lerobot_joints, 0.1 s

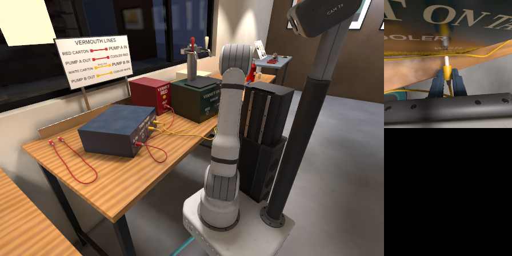R joints 144 16 105 18 32 -78, -397 -372 57, -29 -41 -86, -93 -10 36, 15. Torso joints 310. Base. Camera 443 285 507, -57 -66 -49, -76 65 0
{"j1.pos": 144.4, "j2.pos": 15.5, "j3.pos": 105.0, "j4.pos": 18.1, "j5.pos": 32.0, "j6.pos": -78.1, "grip.pos": 13, "t1.pos": 310.1, "forward.pos": 0.0, "left.pos": 0.0, "turn_left.pos": 0.0}

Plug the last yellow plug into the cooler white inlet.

{"j1.pos": 143.8, "j2.pos": 15.9, "j3.pos": 104.3, "j4.pos": 17.8, "j5.pos": 32.1, "j6.pos": -77.4, "grip.pos": 0, "t1.pos": 310.1, "forward.pos": 0.0, "left.pos": 0.0, "turn_left.pos": 0.0}
